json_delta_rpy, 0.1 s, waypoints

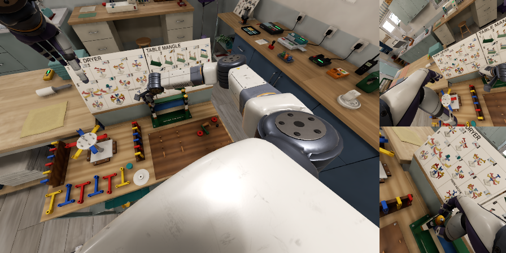R 665 -188 214, 0 0 -100, 99 17 0, 29, tips 15 25 124, 24 69 125, 6 69 126, -10 41 62, -22 40 56. L 563 -5 568, 0 0 -100, -100 0 0, 96, tips 15 12 123, 21 -106 124, 4 -106 125, -13 -107 122, -28 -104 102. Base. Head -39 57. Camera 104 -44 782, 42 -34 -84, -63 -78 0

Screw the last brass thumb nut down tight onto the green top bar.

{"right": {"position": {"x": 0.2, "y": -0.7, "z": 25.2}, "thumb": {"thumb_x": 0.2, "thumb_y": 0.3, "thumb_z": 0.0}, "index": {"index_x": 0.0, "index_y": -0.6, "index_z": 0.0}, "middle": {"middle_x": 0.0, "middle_y": 0.2, "middle_z": 0.0}, "ring": {"ring_x": 0.0, "ring_y": 0.1, "ring_z": 1.6}, "little": {"little_x": 0.6, "little_y": -0.4, "little_z": 2.0}}, "left": {"position": {"x": -0.3, "y": -0.2, "z": -0.8}}, "head": {"pan": -1.0, "tilt": -0.7}}
